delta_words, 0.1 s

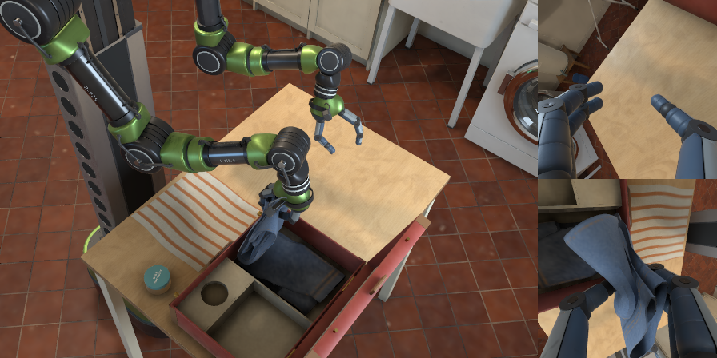R 64 1103 772, -30 92 25, -71 -39 58, 8, tips 0 -10 143, 12 15 146, -12 15 146. L 258 1147 1030, 48 75 -45, -85 52 -5, 60, tips 0 39 146, 12 -38 147, -12 -39 147. Base. Camera 1323, 4 79 62, 100 -5 0

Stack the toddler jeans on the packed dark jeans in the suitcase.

R left 8 down 13 away 7 tipaway 1 tipleft 1 close 8t500510496i500490496m500489496 L right 0 close 1t500500500i500500500m500500500 B500500500
